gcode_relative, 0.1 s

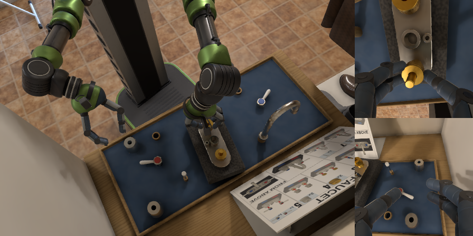R 439 -337 209, 76 -7 -65, -10 -100 0, 38, tips 0 -28 145, 12 27 146, -12 27 147. L 556 -97 105, 9 13 -99, -51 -85 -16, 24, tips 0 21 145, 12 -20 146, -12 -20 146. Base. Camera 833 -324 914, -40 19 -90, 63 77 -12

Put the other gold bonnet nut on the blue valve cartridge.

T1 G91 G1 X0.0 Y0.0 Z0.0 A0.0 B0.0 C0.0 S37.9
T2 G91 G1 X-0.4 Y1.1 Z0.0 A-0.2 B0.0 C-11.6 S9.6
